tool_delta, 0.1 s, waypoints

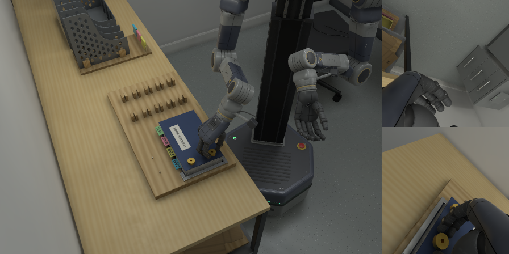R 39 1001 765, 0 100 1, -85 0 -53, 27, tips 15 27 124, 24 68 125, 6 69 125, -10 41 57, -22 42 51. L 371 863 723, 16 -2 -99, 6 -100 3, 30, tips 15 -24 124, 21 -69 126, 4 -69 125, -13 -70 122, -28 -72 109. Base. Camera 1843, -3 75 66, 100 3 0

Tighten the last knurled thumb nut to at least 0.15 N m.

R500501500499500431504t500497500i500501500m500500500r500499506l501498507 L500500501501500500501t500500500i500500500m500500500r500500500l500500500 B499500500
